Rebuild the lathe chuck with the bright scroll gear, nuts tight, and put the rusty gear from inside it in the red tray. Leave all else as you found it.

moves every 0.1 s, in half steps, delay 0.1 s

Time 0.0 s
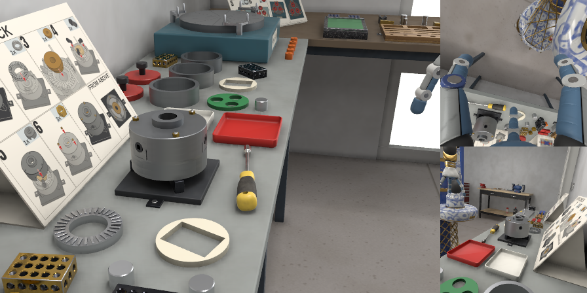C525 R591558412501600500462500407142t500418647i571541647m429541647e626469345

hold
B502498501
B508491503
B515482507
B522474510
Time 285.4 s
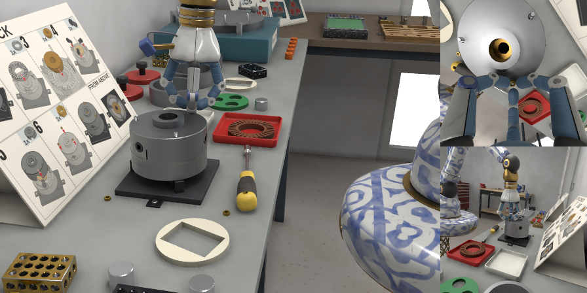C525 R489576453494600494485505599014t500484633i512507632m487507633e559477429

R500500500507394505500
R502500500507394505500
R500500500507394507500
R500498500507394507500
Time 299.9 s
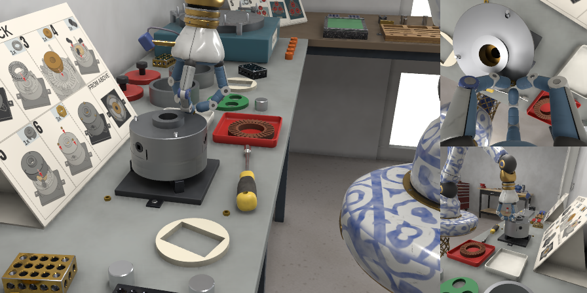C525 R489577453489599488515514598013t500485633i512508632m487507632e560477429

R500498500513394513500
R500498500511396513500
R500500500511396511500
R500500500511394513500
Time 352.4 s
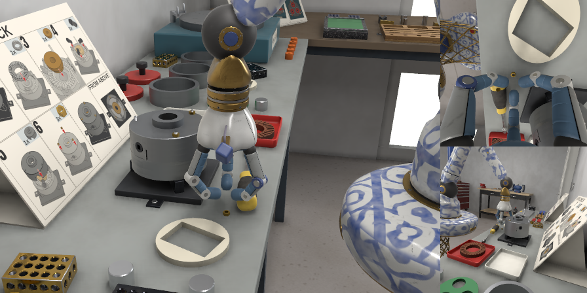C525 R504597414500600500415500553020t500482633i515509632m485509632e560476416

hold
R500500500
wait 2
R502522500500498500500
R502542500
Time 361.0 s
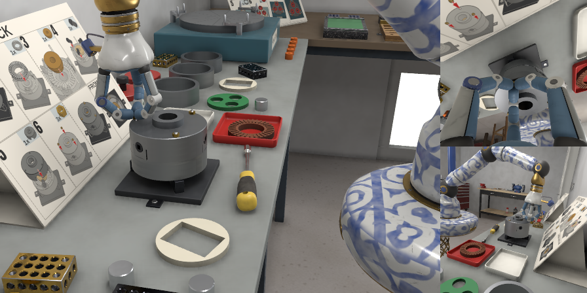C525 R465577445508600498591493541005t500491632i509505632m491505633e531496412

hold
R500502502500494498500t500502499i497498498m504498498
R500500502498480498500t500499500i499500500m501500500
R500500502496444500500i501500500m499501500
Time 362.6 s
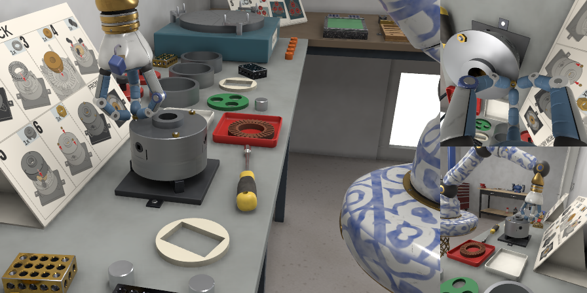C525 R465576445509600499407509535015t500485632i513508632m487508633e535493426

R500500500492394501500
R502500500490394501500
R500500500490394503500
R500500500490394503500
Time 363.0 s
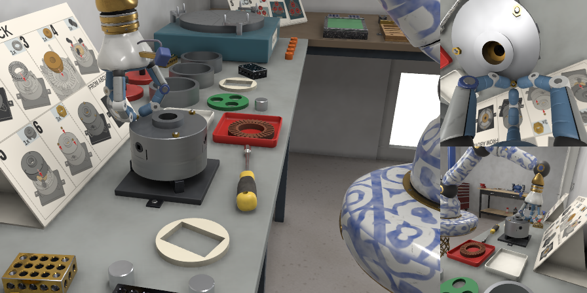C525 R465576445509600498411507455015t500485632i513508632m487508633e536493430

R500500500490394503500t500503501i498499501m503498500
R500502500492394503500t500505501i496498501m504497500
R502502500492402501500t500505500i496497500m505497500
R502502498494438501500t500505500i495497500m505497500
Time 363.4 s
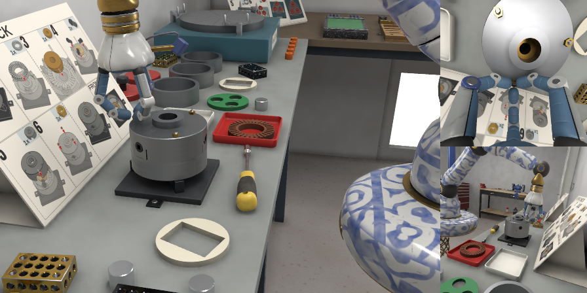C525 R465577445508600499471501404008t500489633i511507633m489506633e537493435

R500502500498486500500t500500499i499499499m503499499
R500502500504544500500t500502498i497498497m503499497
R500504500508590497500t500504497i495497496m505497496
R500502500510608497500
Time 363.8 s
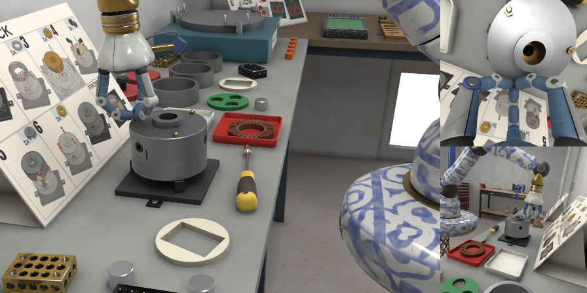C525 R465577445508600498466501406006t500489633i510506633m491505633e537494436

R500502500510610497500m504497497
R500502500510610497500
R498502500510610497500t500503498
R498502500510610497500
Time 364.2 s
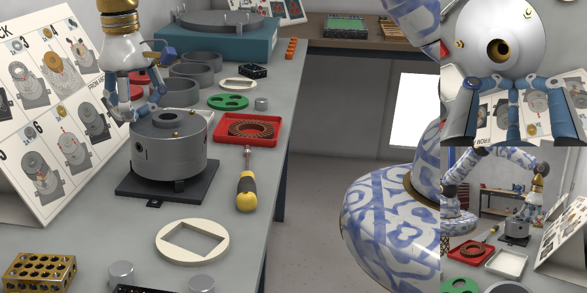C525 R465577445509600499404509472005t500490633i509506632m491504633e536493430

R498502500510610497500
R498502500510610497500
R500502500510610497500
R500502500510610497500i497498498
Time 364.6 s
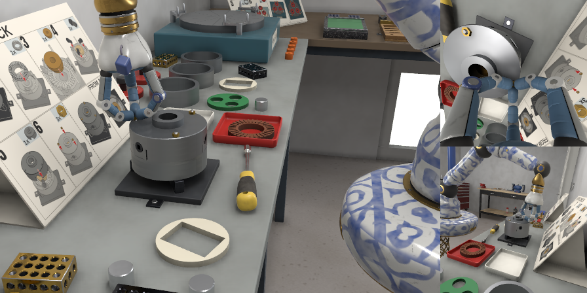C525 R465577445510599498411510544005t500489633i509505632m491504632e535494427

R498502500512610497500
R498502500512610497500
R498502500512610499500
R498502500512610499500
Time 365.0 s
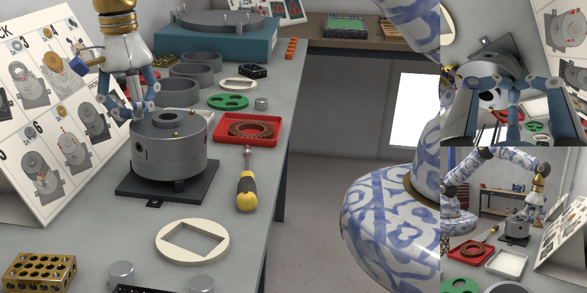C525 R465577445511599498473505596005t500489633i509505632m491504633e533495422

R498502500512610497500t500504498i497497498m506498496
R498502502510610497500
R498502502512610499500t500505497i496496497m507497495
R498502502512608499500i495496496m508496494
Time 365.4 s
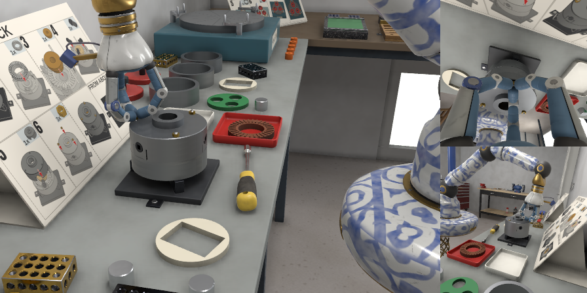C525 R466577445511599497553497585005t500490632i509506632m491505633e532496418

R498502502512602497500
R498502502508564497500
hold
hold
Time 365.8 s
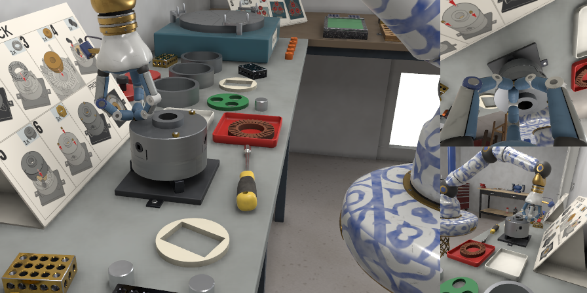C525 R465577445512599497591491541005t500490632i509506632m491505633e530498414

R498502502500502500500
hold
hold
R498500502500492500500t500504498i496497497m506497495
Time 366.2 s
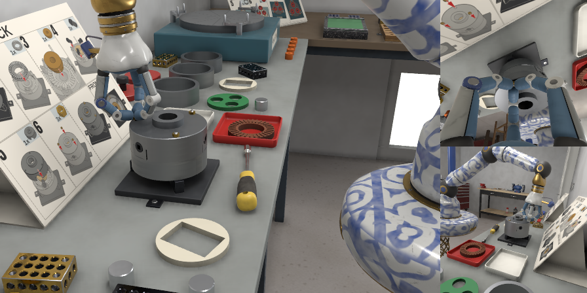C525 R465577445512599497591491540005t500490632i509506632m491505633e530498414

R498500502498478500500t500501499i499499499m502499498
R498498502494444503500t500499500i501500500m499500500
R500498502490412503500t500498500i502501500m499501500
R500498502488398501500t500497500m499501500
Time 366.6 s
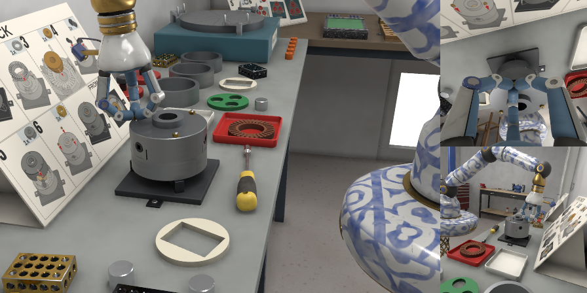C525 R465577445511599497568494574007t500489632i509506632m489505633e531497416

R500498500488394501500t500497500i503502500m498502500
R500498498488394503500t500497500m497502500
R500498500488394503500i502501500
R500500500488394503500
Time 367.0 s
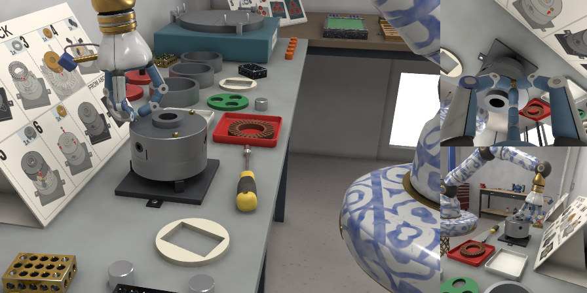C525 R465576445511599498503502600013t500486632i512507632m487507633e532496420

R500500500488394503500
R500500500488394501500i501500501
R500500500490394501500e501500512
R500500500488394503500
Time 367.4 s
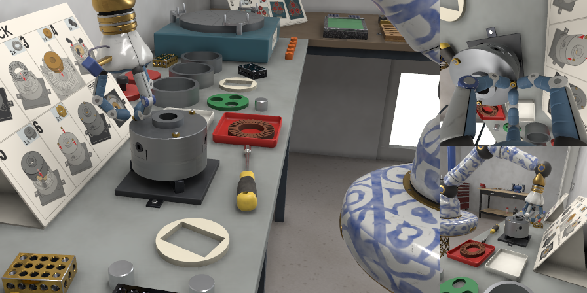C525 R465577445512599498429510570014t500485632i513508632m487507633e533495424

R502498500488394503500
R500500502488394501500
R500500500488394501500
R500500500488394503500
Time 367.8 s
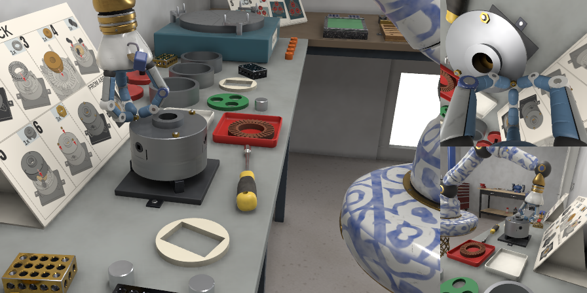C525 R465577445511599498401511494015t500485632i513508633m486507633e534495428

R502498500488394503500
R500500498488394503500
R500502500490394503500t500502501i497498500m503499500
R500502500490394503500t500505501i495497500m505498500
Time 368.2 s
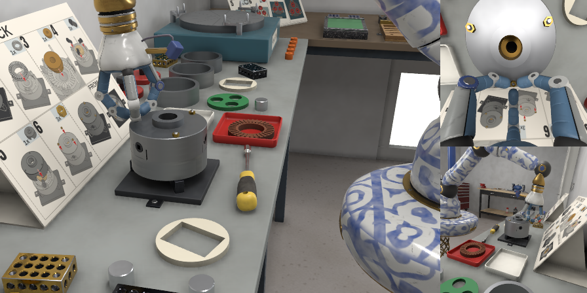C525 R465577445511599498445504417014t500485632i513507633m487507633e536494434

R500502500490402501500t500505500
R500502500492440501500t500505500i495497500m505497500
R500502500498488500500t500500499i500499499m504497499
R500504500506544499500t500501499i499498498m501499499
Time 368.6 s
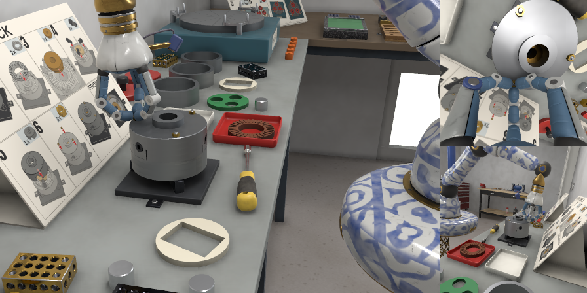C525 R465577445511599498488499401006t500489634i509506634m491505633e536495437

R500504500510588497500t500503498i496497497m503498497
R500502500510608497500t500505497i494497496m504497496
R500502500512612497500
R500502500512612497500
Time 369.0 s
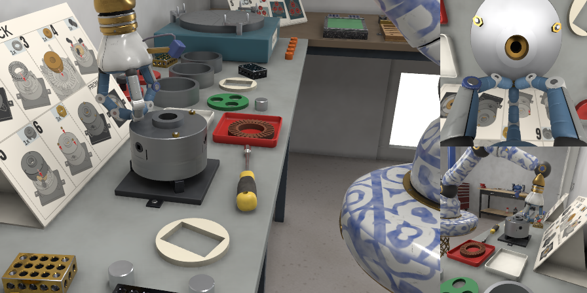C525 R465577445511599498431506428006t500489633i509506633m491505633e536495434

R500502500512610497500
R500502500512610495500
R500502500514612495500
R500502500514612497500
